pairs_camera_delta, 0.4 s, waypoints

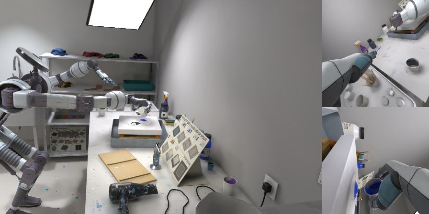R -134 35 1914, 8 58 -81, 93 -32 -14, 52, tips 21 20 153, 30 93 155, 5 93 155. L -570 -198 2474, -7 96 27, -98 -11 14, 35, tips 73 -128 92, 38 -177 119, 6 -190 126. Base. Camera 1560, 8 -96 -27

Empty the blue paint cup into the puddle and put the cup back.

R: position x=+0 y=-1 z=+2 rotation rx=-1.6 ry=-0.2 rz=+0.2 grip=-15 thumb thumb_x=+1 thumb_y=+5 thumb_z=+0 index index_x=+0 index_y=-3 index_z=+0 middle middle_x=+0 middle_y=-2 middle_z=+0 | L: position x=+0 y=+0 z=+0 grip=+1 thumb thumb_x=+0 thumb_y=+0 thumb_z=+0 index index_x=+0 index_y=+0 index_z=+0
